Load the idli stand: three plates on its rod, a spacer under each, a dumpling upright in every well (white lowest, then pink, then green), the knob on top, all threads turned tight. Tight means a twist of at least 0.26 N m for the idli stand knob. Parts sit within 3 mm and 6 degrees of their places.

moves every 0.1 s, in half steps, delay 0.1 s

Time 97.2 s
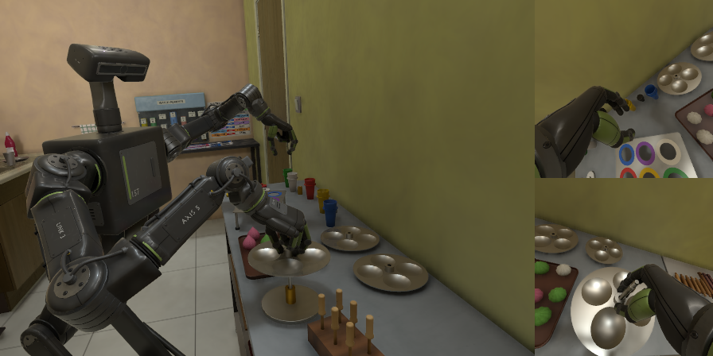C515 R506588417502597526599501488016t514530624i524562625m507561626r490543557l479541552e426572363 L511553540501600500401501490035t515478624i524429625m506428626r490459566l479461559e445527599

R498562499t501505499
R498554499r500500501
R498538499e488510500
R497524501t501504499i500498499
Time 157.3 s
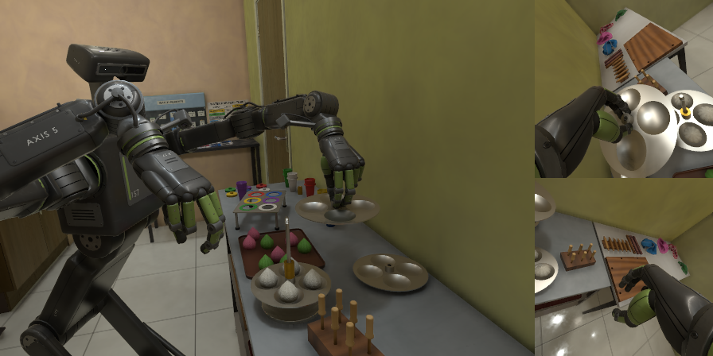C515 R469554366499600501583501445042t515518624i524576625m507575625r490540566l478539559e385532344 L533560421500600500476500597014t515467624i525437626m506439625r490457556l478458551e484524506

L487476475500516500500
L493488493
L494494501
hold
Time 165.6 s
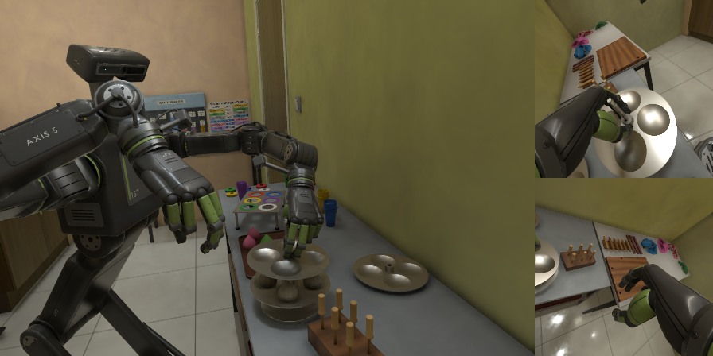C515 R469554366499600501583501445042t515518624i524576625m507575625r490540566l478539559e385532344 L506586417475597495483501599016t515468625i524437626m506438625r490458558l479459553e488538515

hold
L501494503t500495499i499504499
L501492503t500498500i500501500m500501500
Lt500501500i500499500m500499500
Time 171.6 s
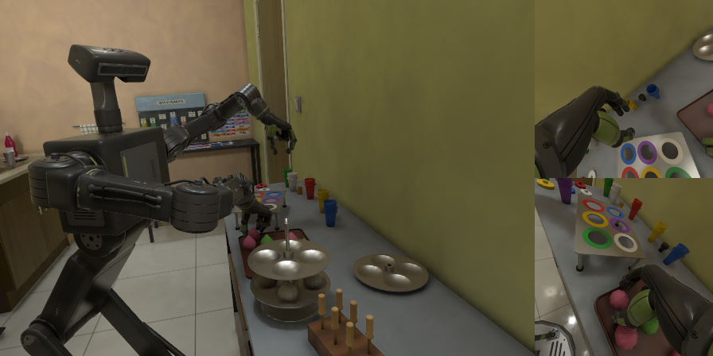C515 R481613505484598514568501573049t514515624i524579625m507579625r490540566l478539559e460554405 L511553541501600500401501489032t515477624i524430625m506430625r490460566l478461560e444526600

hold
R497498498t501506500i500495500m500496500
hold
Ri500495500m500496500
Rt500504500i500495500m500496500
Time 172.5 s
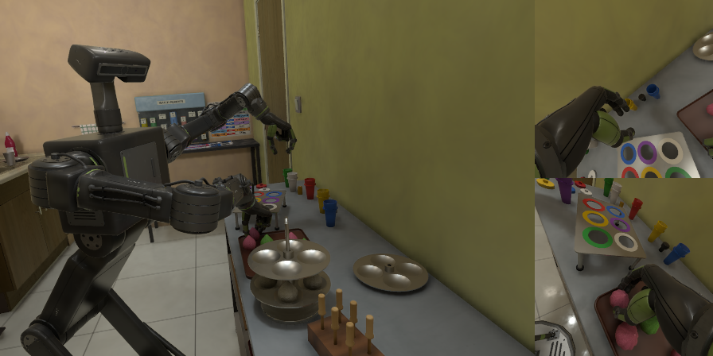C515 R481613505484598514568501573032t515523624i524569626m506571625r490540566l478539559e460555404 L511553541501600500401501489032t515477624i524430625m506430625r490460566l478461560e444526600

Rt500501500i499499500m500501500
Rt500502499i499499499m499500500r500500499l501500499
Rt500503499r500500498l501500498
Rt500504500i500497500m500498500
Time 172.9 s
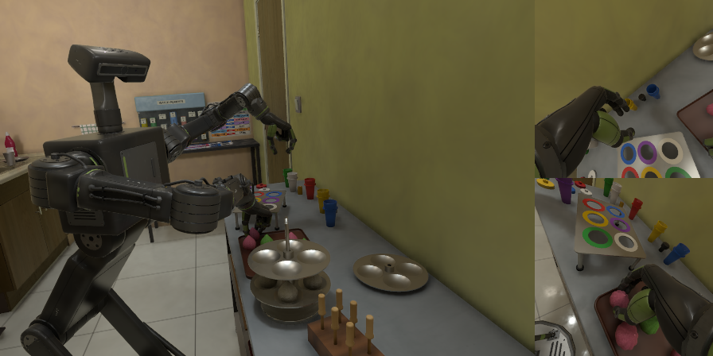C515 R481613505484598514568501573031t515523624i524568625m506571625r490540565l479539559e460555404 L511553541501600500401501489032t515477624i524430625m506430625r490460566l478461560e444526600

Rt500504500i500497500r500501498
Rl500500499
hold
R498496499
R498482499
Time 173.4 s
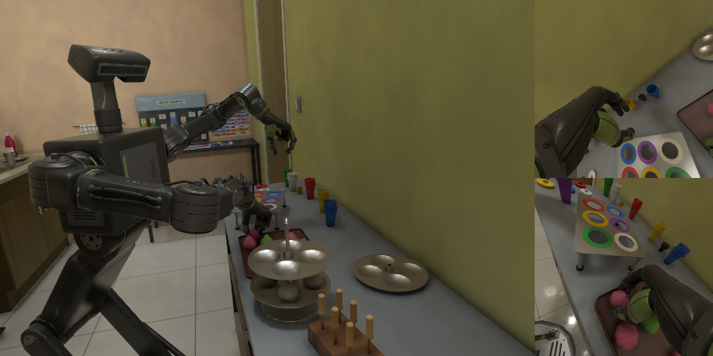C515 R481613505484598514568501573030t515524625i524568626m506570625r490541563l479539557e460555404 L511552541501600500401501489032t515477624i524430625m506430625r490460566l478461560e444526600

R498464499e504472500
R498438499
R498416499
R501402494500502500500
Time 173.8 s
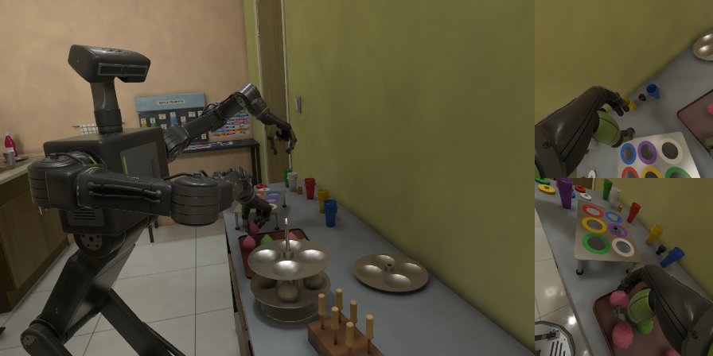C515 R481606505484598514568500573029t515524625i524568626m506570625r490541563l479539557e461549404 L511553541501600500401501489032t515477624i524430625m506430625r490460566l478461560e444526600

R505402484500504500500
R521420459500506500500
R535446432500508500500e482468446
R547468414500510500500
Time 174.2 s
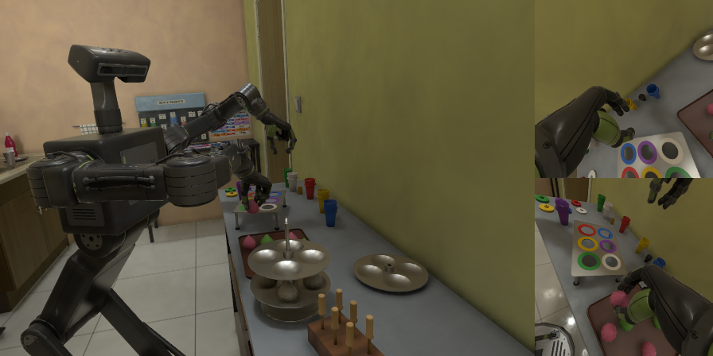C515 R484587501485598515570500571029t515525625i524567626m506570625r490541563l479539557e460539400 L511552541502600500401502489032t515477624i524430625m506430625r490460566l478461560e444526600

R550482409500510500500
R550490409500510500500
R550492409500510500500t501504499i500497499m500498499r500500499
R550492409500510500500
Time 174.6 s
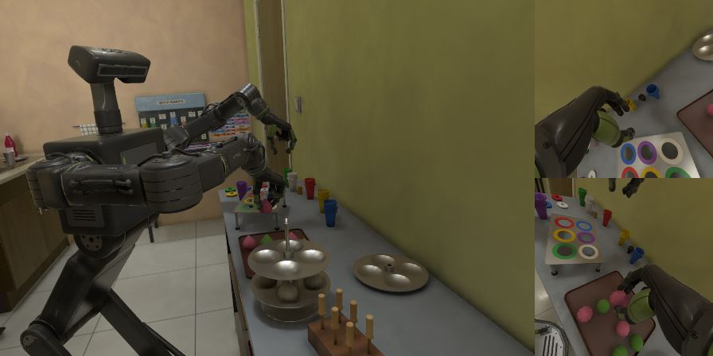C515 R495583482486598516575500566029t515525625i524567626m506570625r490541563l479539557e455537387 L511552541501600500401502489032t515477624i524430625m506430625r490460566l478461560e444526599

R550490409500510500500e474502458
R549490408500510500500e476496463
R549490408500510500500
R549492408498510499500
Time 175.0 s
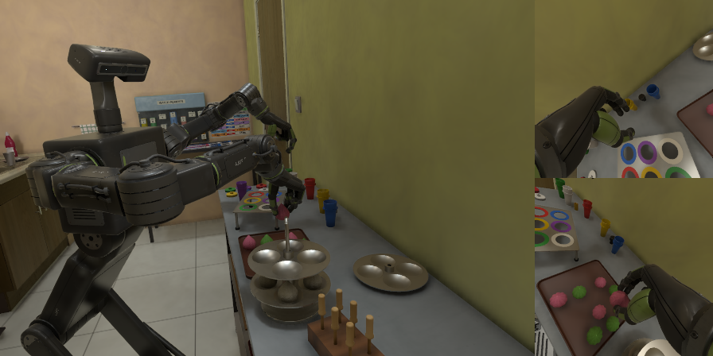C515 R507581463487598517580500560028t515525624i524567625m506569625r490541562l479539557e449538377 L511552541502600500401502489032t515477624i524430625m506430625r490460566l478461560e444526600

R550490409498510499500
R550490409500510500500
R547490407500510500500
R535490404501510498500
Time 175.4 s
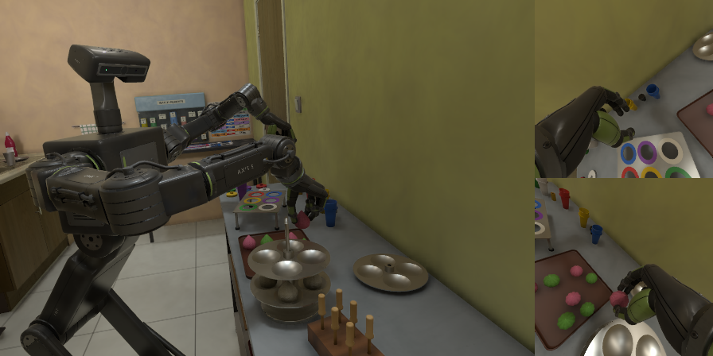C515 R518579443488598518584501554027t515525624i524567625m506569625r490541562l479539557e446539372 L511552541501600500401501489032t515477624i524430625m506430625r490460566l478461560e444526600

R518490403500510500500e477500473
R490492406498510499500e464496463
R470494420498510499500e455500455
R469510445500506500500e463508465
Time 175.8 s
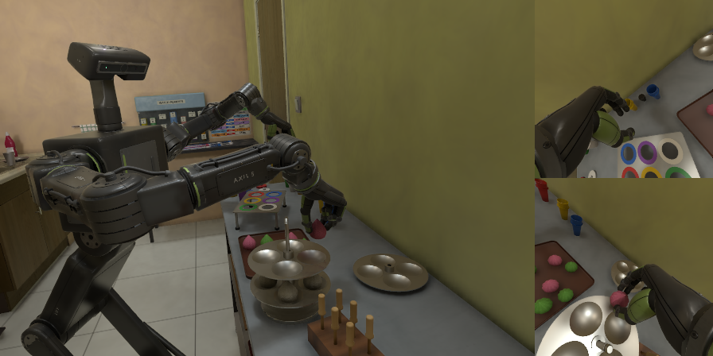C515 R523577423490598519588500547027t515525624i524567625m506569625r490541562l479539557e440539366 L511552541502600500401502489032t515477624i524430625m506430625r490460566l478461560e444525600

R482514472
R492514490
hold
hold
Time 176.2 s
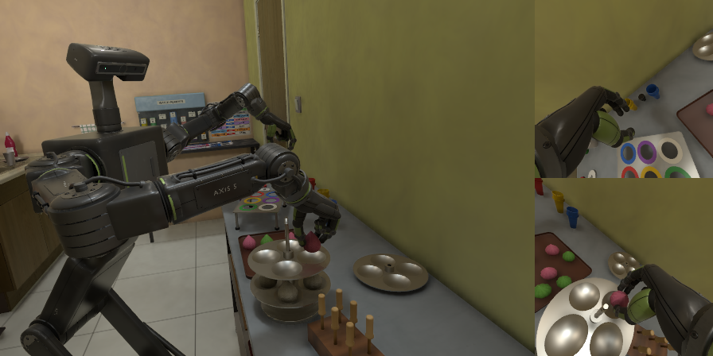C515 R518580415490598519589500545027t515525624i524566625m506569625r490541562l479539557e434541361 L511552541502600500401502489032t515477624i524430625m506430625r490460566l478461560e444525600

R497498501
hold
hold
R497498501
R497496501
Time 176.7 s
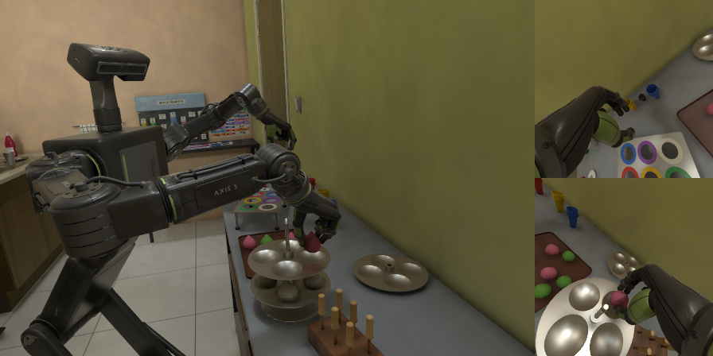C515 R518580415490598519589500545027t515525624i524566625m506569625r490541562l479539557e434541361 L511552541501600500401502489032t515477624i524430625m506430625r490460566l478461560e444525600

hold
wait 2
R497508498
R495516497
R495520497
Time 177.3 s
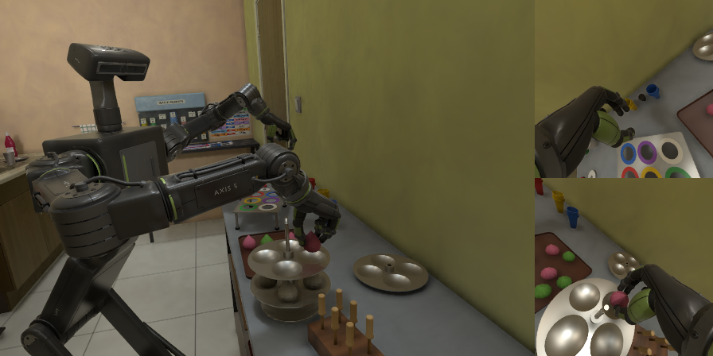C515 R518581415490598519589500545027t515525624i524566625m506569625r490541562l479539557e434541361 L511552541501600500401501489032t515477624i524430625m506430625r490460566l478461560e444525600

R497518498500502500500
R498516499
R497512501t500502500i500499500m500499500
Rt500501500
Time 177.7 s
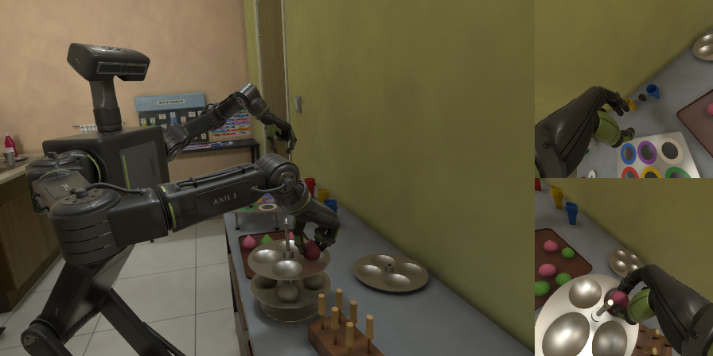C515 R518585415490598519590500544027t515525624i524566625m506569625r490541562l479539557e434543361 L511552541501600500401501489032t515477624i524430625m506430625r490460566l478461560e444525600

R497500498t500499500i500501500m500501500
Rt500497500i500503500m500504500
Rt500495500i500506500m500506500
Rt500494500i500508500r500500502l500500501
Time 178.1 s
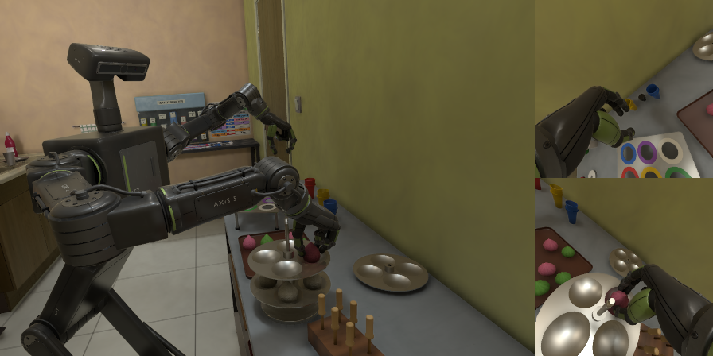C515 R518586415490598519590500544030t515524624i524568625m506570625r490541562l479539557e434544361 L511552541501600500401501489032t515477624i524430625m506430625r490460566l478461560e444525600

Rm500503500l500500502
Rr500500502
Rr500500502l500500502
hold
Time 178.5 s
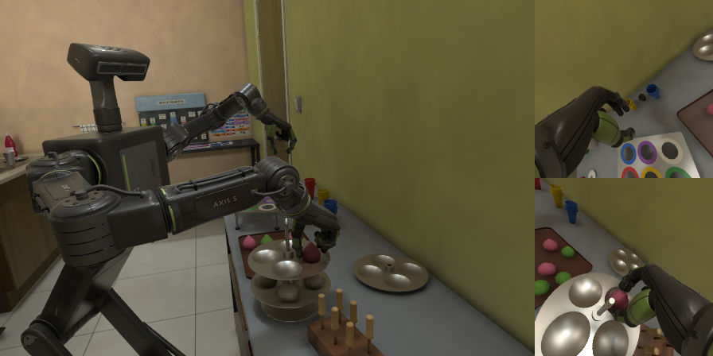C515 R518586415490598519590500544042t515518624i524576625m506575625r490541565l478539559e434544361 L511552541501600500401501489032t515477624i524430625m506430625r490460566l478461560e444525600

hold
Rm500501500
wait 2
R497482501
R501464503
R515450517498506499500
R529452533497514498500t500496500i500504500m500503500
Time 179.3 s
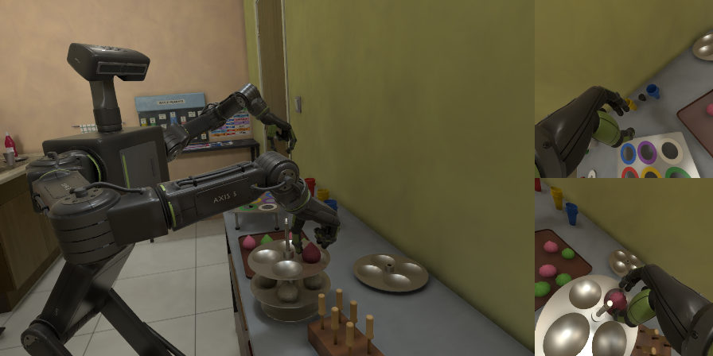C515 R518583415490598519590500544043t515518624i524576625m506576625r490541566l478539560e434543361 L511552541501600500401501489032t515477624i524430625m506430625r490460566l478461560e444525600

R532472558492524497500e537466535
R522498578490532496500e542464543
R489512590489534498500
R456518593489534498500
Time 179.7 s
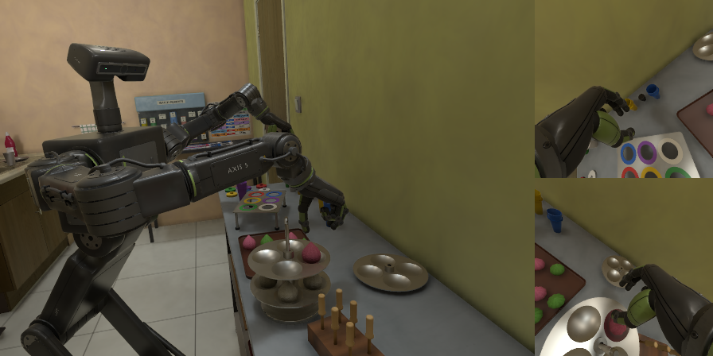C515 R525577427495599515596501529049t515515624i524579625m506579625r490541566l478539560e442536368 L511553541502600500401502489032t515477624i524430625m506430625r490460566l478461560e444526600

R441514590491532499500
R438518591491532499500
R441518590491534499500
R441520590491534499500
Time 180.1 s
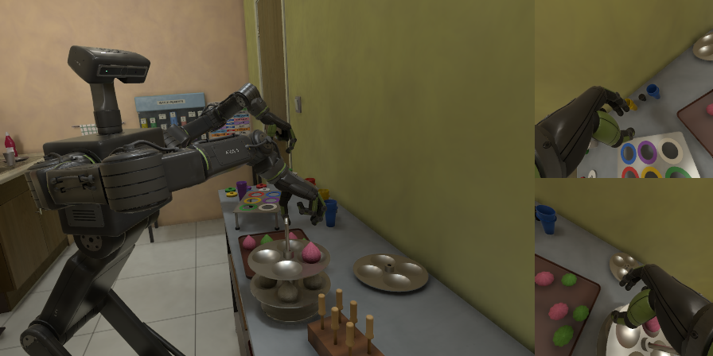C515 R514581446498600508600501505050t515514624i524580625m506579625r490541566l478539560e448531376 L511552541502600500401502489032t515477624i524430625m506430625r490460566l478461560e444526600

R442526589491532499500
R447534580493530500500
R465558549494520501500e532520570
R484578518497510501500e519536538
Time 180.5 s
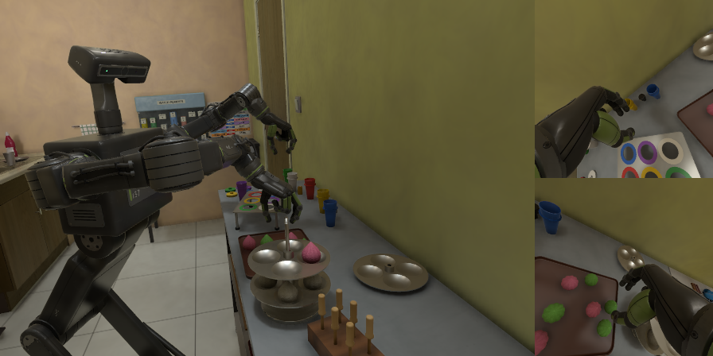C515 R502587465500600501598500482050t515514624i524580625m506579625r490541566l478539560e457530394 L511553541501600500401501489032t515477624i524430625m506430625r490460566l478461560e444526600

R494570501e509538515
R498548496e505530508
R498520499500500500500e502514504
R497504501e501500506
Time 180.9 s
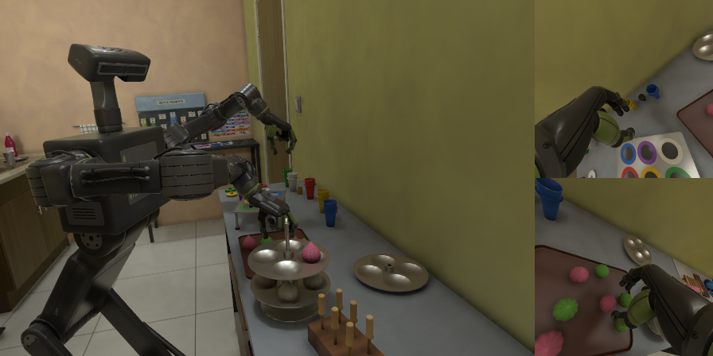C515 R501602467500600500597500477050t515514624i524580625m506579625r490541566l478539560e460537399 L511553541501600500401501489032t515477624i524430625m506430625r490460566l478461560e444525600

Re501500503
hold
R497498498
R497512498
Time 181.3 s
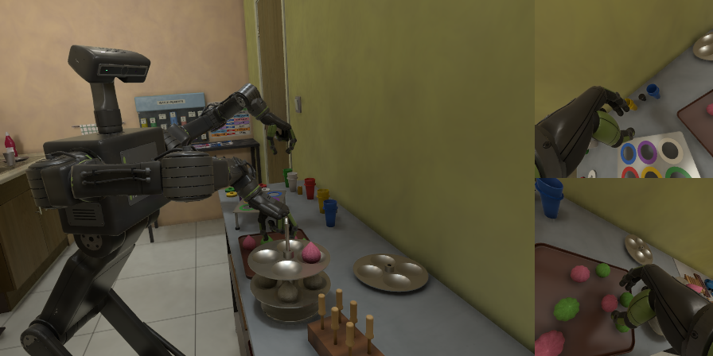C515 R500602468500600500597500477050t515514624i524580625m506579625r490541566l478539560e460537399 L511552541502600500401502489032t515477624i524430625m506430625r490460566l478461560e444526600

R496524500502502501500
R496536500
R498542499500500500500
R498536499
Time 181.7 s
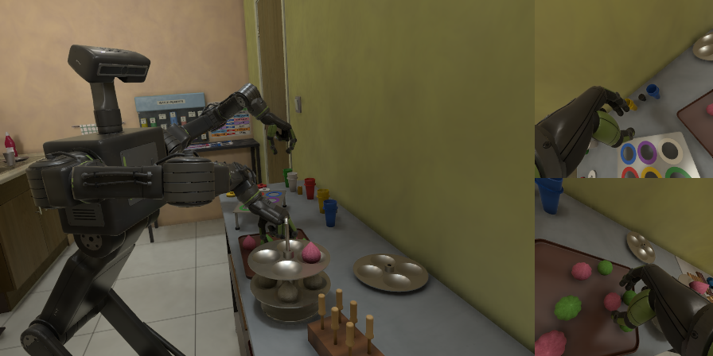C515 R500607468499600500597501476050t515514624i524580625m506579625r490541566l478539560e460540400 L511552541501600500401501489032t515477624i524430625m506430625r490460566l478461560e444526600

R497524498
R497512498
hold
hold
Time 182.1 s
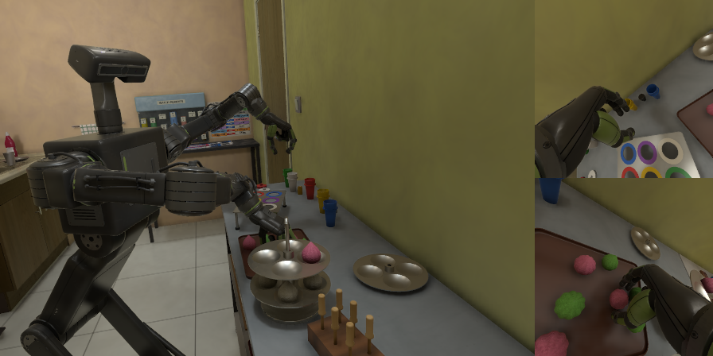C515 R500614468499600500597501477050t515514624i524580625m506579625r490541566l478539560e460544400 L511553541501600500401501489032t515477624i524430625m506430625r490460566l478461560e444526600

Rt500506500i500495500m500496500
hold
Rt500506500i500495500m500496500
Rt500504500i499495500m500496500
Rt500504500i500495500m500496500
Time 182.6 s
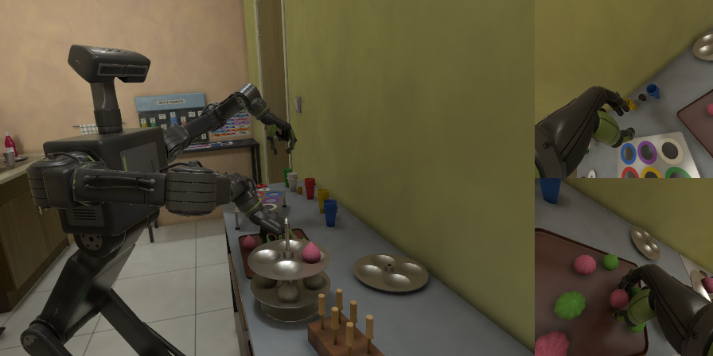C515 R500614468499600500597501477040t515520624i524575625m506575625r490541566l478539560e460544400 L511553541501600500401501489032t515477624i524430625m506430625r490460566l478461560e444526600

Rt500504500i500495500m500496500
Rt500504500i500495500m500496500
Rt500499500i500499500m500496500
Rt500501500i500499500m500501500
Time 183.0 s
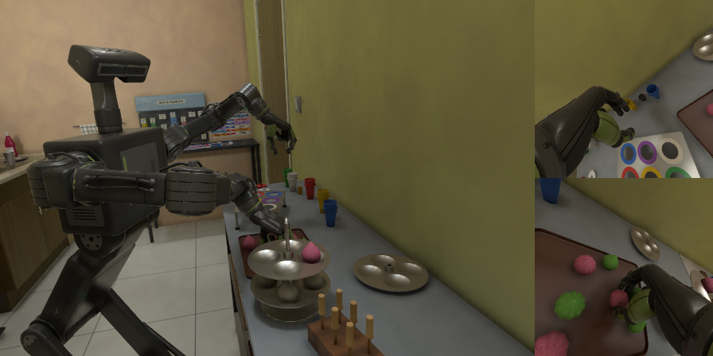C515 R500614468499600500597501477032t515523625i524569626m506570625r490541566l478539560e460544400 L511552541501600500401501489032t515477624i524430625m506430625r490460566l478461560e444526600

Rt500504499i500498499m500501500r500500499l501500499
Rr500500498l501500498
Rm500499500
Rr500500498l500500498
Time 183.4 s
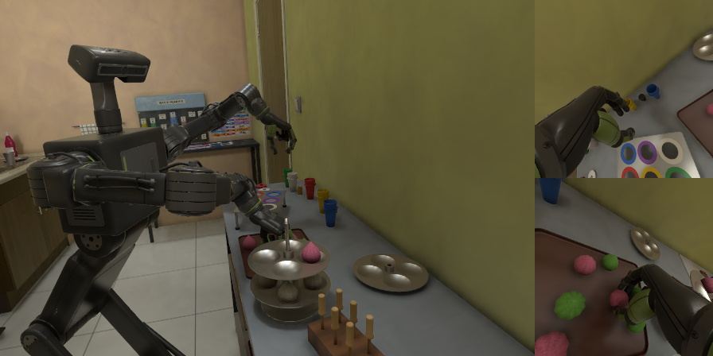C515 R500614468499600500597501477031t515524624i524569625m506571625r490541564l479539558e460544400 L511553541501600500401501489032t515477624i524430625m506430625r490460566l478461560e444526600

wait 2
R498482499e502482504
R498464499
R498438499
R497416498500502500500
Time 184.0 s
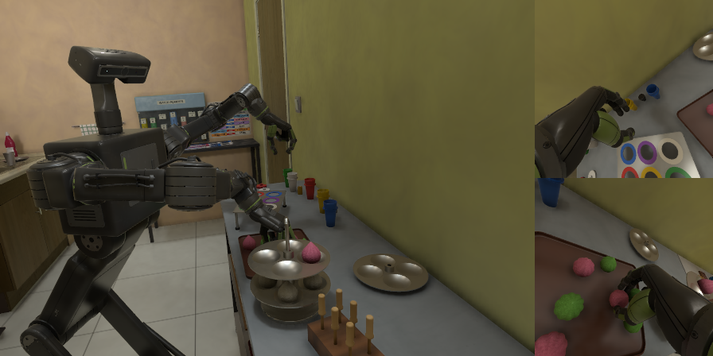C515 R500610468499600500597501477031t515524624i524569625m506570625r490541563l479539557e460541400 L511553541501600500401501489032t515477624i524430625m506430625r490460566l478461560e444526599

R494404494500506500500
R489404488500510500500e493444493
R473418464500518500500e487448480
R457440440500528500500e480460464
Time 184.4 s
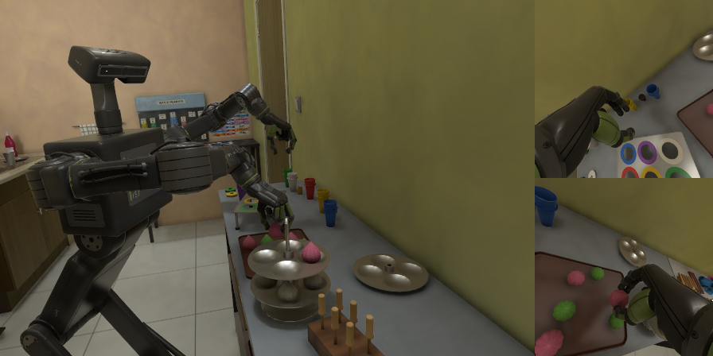C515 R499591467499600500596501473030t515524624i524569625m506570625r490541563l479539557e459531398 L511552541501600500401501489032t515477624i524430625m506430625r490460566l478461560e444526599

R446466424500532500500
R447478415500534500500
R459484411500536500500e468476449
R478486408499536502500e463462451
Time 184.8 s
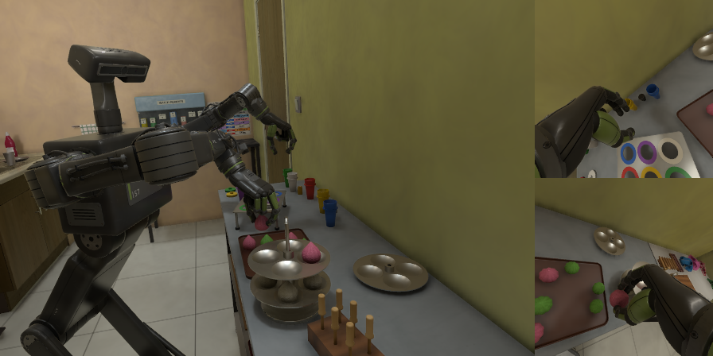C515 R490582452500600501588500452030t515524624i524569625m506570625r490541563l479539557e454525388 L511553541501600500401501489032t515477624i524430625m506430625r490460566l478461560e444526600

R499486405499536502500
R513486404499536502500
R521486407499534502500
R524488416500530500500t501502500i499498500
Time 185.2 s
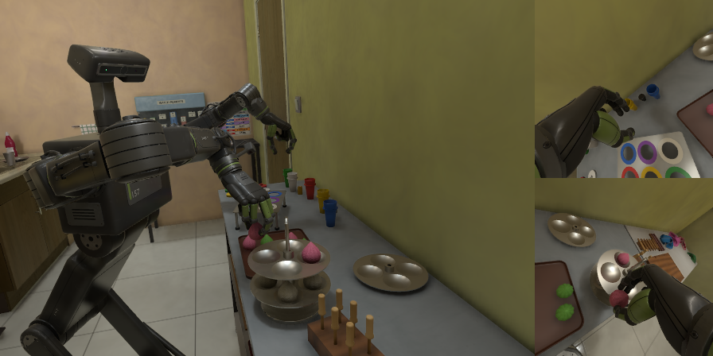C515 R489579432499600500572501430030t515524624i524569625m506570625r490541563l479539557e446521377 L511552541501600500401501489032t515477624i524430625m506430625r490460566l478461560e444526600

R517502442498520499500
R506516471498510499500
R502512489
Rm500499500
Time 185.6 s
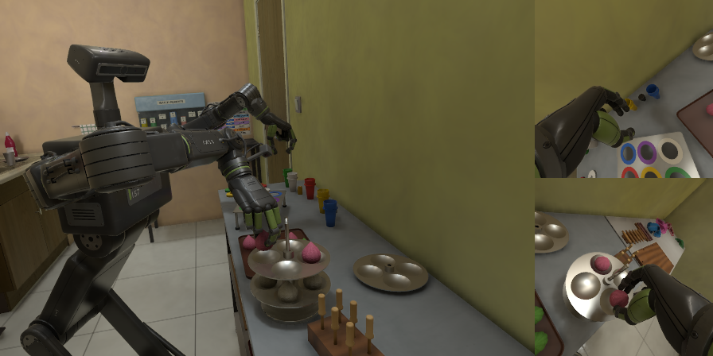C515 R493580419499600500560500420030t515524624i524569625m506570625r490541563l479539557e442523372 L511553541501600500401501489032t515477624i524430625m506430625r490460566l478461560e444526600

hold
R496498500
R496500500
R497508501e502498504
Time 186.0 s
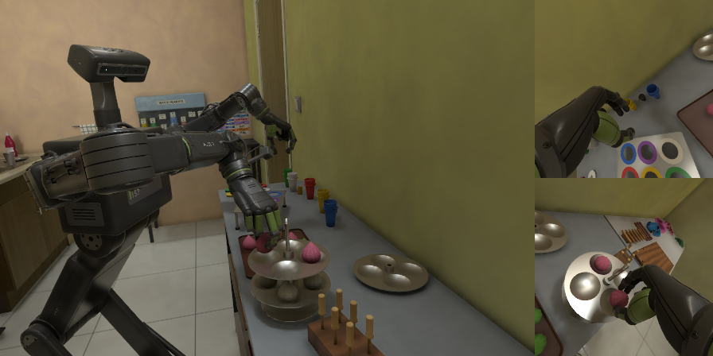C515 R493581419500600500560500420030t516524624i523569625m506570625r490541563l479539557e442523372 L511552541501600500401501489032t515477624i524430625m506430625r490460566l478461560e444526600

R499516502
R499516502
R498516499
R497516498
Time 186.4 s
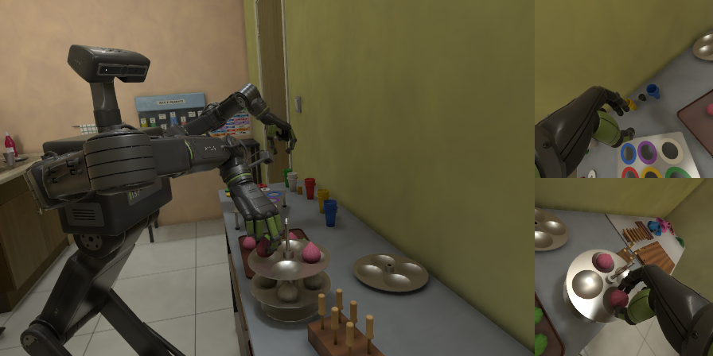C515 R493584419500600500560500420030t516524624i523569625m506570625r490541563l479539557e443524372 L511553541501600500401501489032t515477624i524430625m506430625r490460566l478461560e444526600

R497514498t500502500
Rt500501500i500499500
R498500499t500499500i500501500m500501500
Rt500497500i500504500m500504500
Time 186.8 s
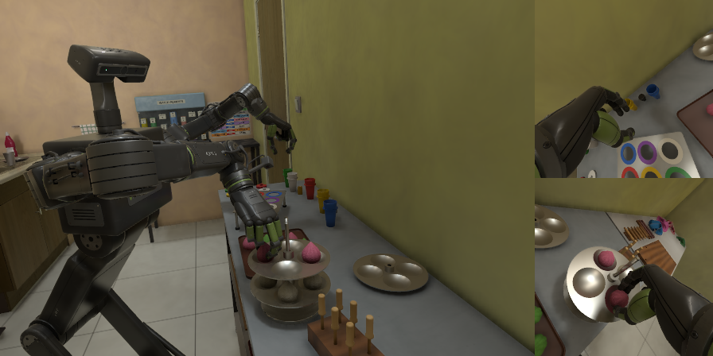C515 R493587419499600500560500420030t515524625i524569625m506570625r490541563l479539557e443525372 L511552541501600500401501489032t515477624i524430625m506430625r490460566l478461560e444526600

Rt500494500i500506500m500506500
Ri500506500r500500501l500500501
Rr500500502l500500502
hold
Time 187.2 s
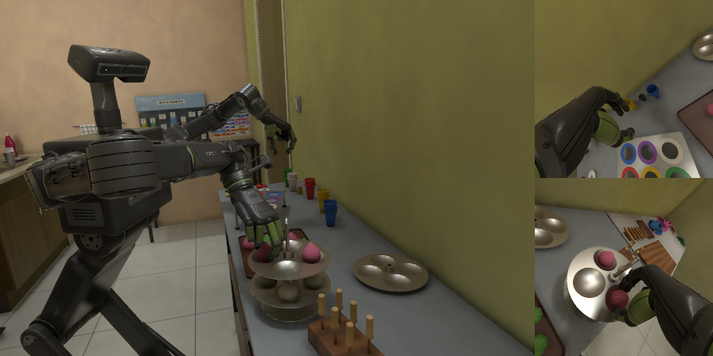C515 R493587419500600500560500420041t515519625i524575625m506575625r490541563l478539557e443525372 L511552541501600500401501489032t515477624i524430625m506430625r490460566l478461560e444526600

Rr500500502l500500502
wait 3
R497482498
R497462498
R492450509500492500500
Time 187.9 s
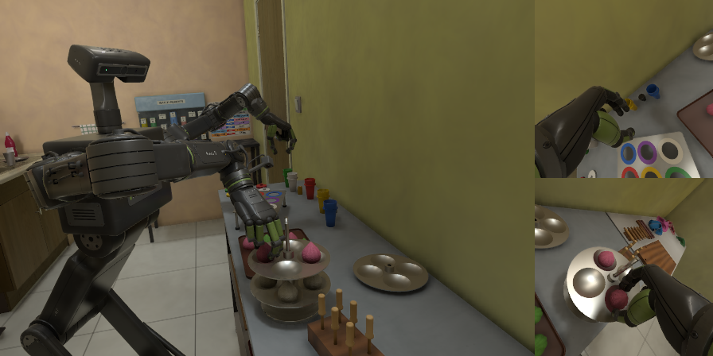C515 R493585419500600500560500420043t515518625i524576625m506576625r490541566l478539560e443525372 L511553541501600500401501489032t515477624i524430625m506430625r490460566l478461560e444526600

R484450521500482500500t500496500i500503500m500504500
R477466533500472500500
R472488541500466500500i500503500e497488501
R471498546502462501500e499492502
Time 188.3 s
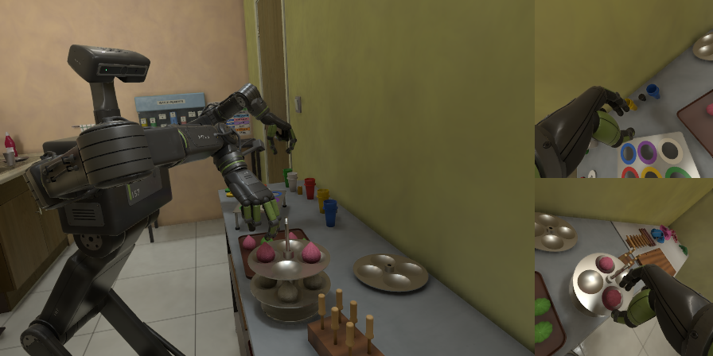C515 R490576424500600500569500428048t515515625i524578625m506579625r490541566l478539560e442520372 L511552541501600500401501489032t515477624i524430625m506430625r490460566l478461560e444526600

R471500546502462501500e499494502
R470498545500462500500
R470498545500462500500
R470498545503462499500
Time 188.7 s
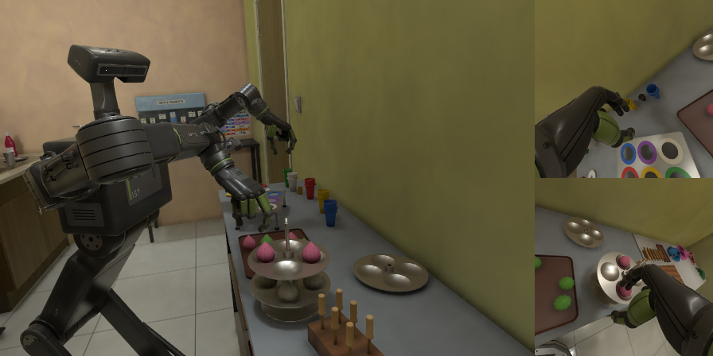C515 R485576434499600500586500450050t515514625i524579625m506580625r490541566l478539560e442519373 L511553541501600500401501489032t515477624i524430625m506430625r490460566l478461560e444526600

R471498543503462499500
R471498543500462500500
R471500546500462500500
R475500548500462500500
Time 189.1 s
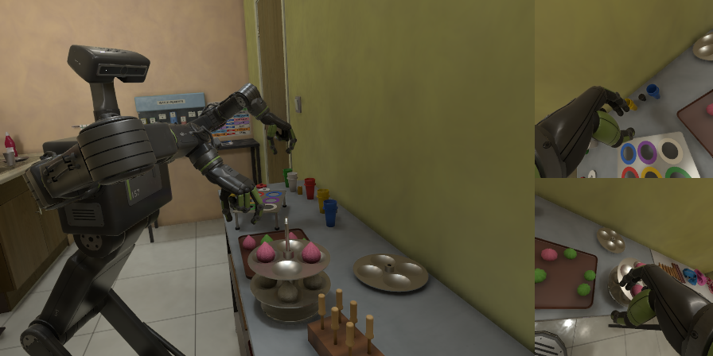C515 R479576444500600500597500476050t515514625i524579625m506580625r490541566l478539560e442519373 L511552541501600500401501489032t515477624i524430625m506430625r490460566l478461560e444526600

R479498548502462501500
R488498549502462501500e510498514
R495498549500464500500
R501498550500464500500
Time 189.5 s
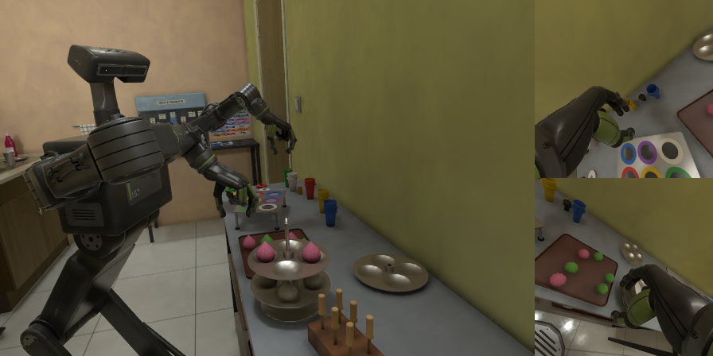C515 R475576454499600500600501505050t515514625i524579625m506580625r490541566l478539560e445520376 L511552541501600500401501489032t515477624i524430625m506430625r490460566l478461560e444526600

R503498552502462501500
R506498551503462499500
R504498550501462498500
R503498552501462498500
